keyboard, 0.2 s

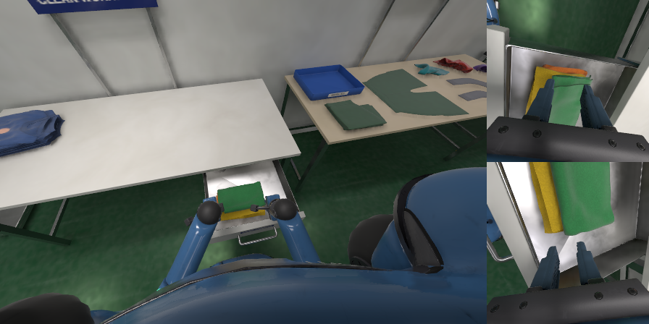R 116 754 284, -9 91 41, -19 -42 89, 29. L -133 742 266, -11 91 39, -26 -41 88, 42. Base. Head -12 55. Camera 1596, 0 82 57, 100 0 0

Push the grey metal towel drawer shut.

R> d13 r6 s19 x4 L> a37 r11 s8 q2
